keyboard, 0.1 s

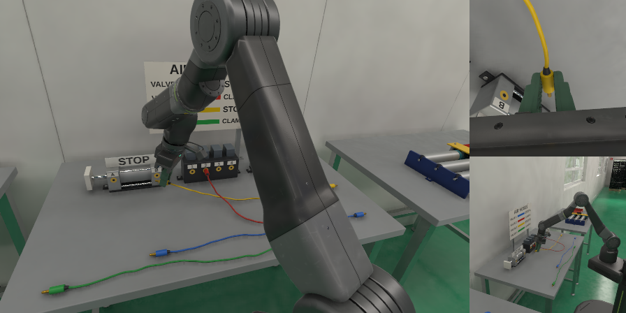R -182 474 694, -25 97 5, -20 0 -98, 14. Base. Camera 1423, 4 47 88, 100 -7 0

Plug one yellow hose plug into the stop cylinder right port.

> a2 w2 e4 x14
